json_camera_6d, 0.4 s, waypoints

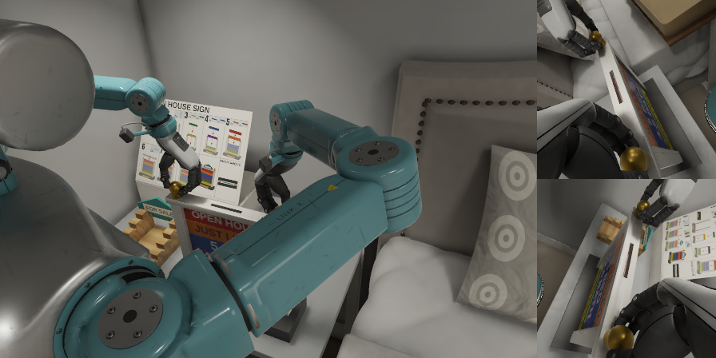R 24 70 865, 28 91 30, -59 -9 80, 22, tips 14 27 124, 24 63 125, 6 64 125. L -217 18 966, -29 76 58, -94 -32 -4, 23, tips 16 -25 124, 24 -63 125, 6 -63 125. Base. Camera 1613, -6 -83 -55
{"right": {"position": [0.024, 0.070, 0.865], "rotation": [-0.758, 0.401, -0.515, -0.591, -0.086, 0.802], "gripper": 0.022, "thumb": [0.014, 0.027, 0.124], "index": [0.024, 0.063, 0.125], "middle": [0.006, 0.064, 0.125]}, "left": {"position": [-0.217, 0.018, 0.966], "rotation": [-0.156, 0.558, -0.815, -0.945, -0.325, -0.041], "gripper": 0.023, "thumb": [0.016, -0.025, 0.124], "index": [0.024, -0.063, 0.125], "middle": [0.006, -0.063, 0.125]}, "base": [0.000, 0.000, 0.000]}

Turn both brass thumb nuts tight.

{"right": {"position": [0.025, 0.070, 0.865], "rotation": [-0.990, -0.027, 0.139, 0.141, -0.248, 0.958], "gripper": 0.007, "thumb": [0.019, 0.058, 0.112], "index": [0.021, 0.048, 0.119], "middle": [0.005, 0.048, 0.117]}, "left": {"position": [-0.218, 0.020, 0.966], "rotation": [-0.842, 0.335, -0.423, -0.522, -0.705, 0.480], "gripper": 0.008, "thumb": [0.017, -0.053, 0.115], "index": [0.022, -0.051, 0.120], "middle": [0.005, -0.048, 0.119]}, "base": [0.000, 0.000, 0.000]}
